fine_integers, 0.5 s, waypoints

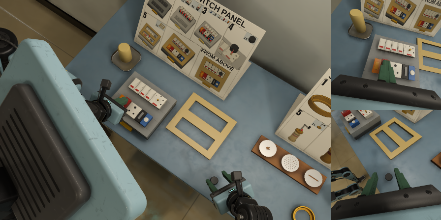R 443 -299 75, 30 57 -77, 89 -46 0, 46. L 480 96 90, 66 -2 -75, -3 -100 1, 0. Base. Camera 247 -248 1082, 27 20 -94, 58 -82 -1
44333,-29875,7538,-22745,-13736,-8270,4635,47972,9602,9022,29267,-406,10941,0,0,0,0

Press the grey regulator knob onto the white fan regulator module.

44335,-29874,7536,-22745,-13737,-8270,4635,48021,9583,7190,29341,-436,10924,13,2,2,0
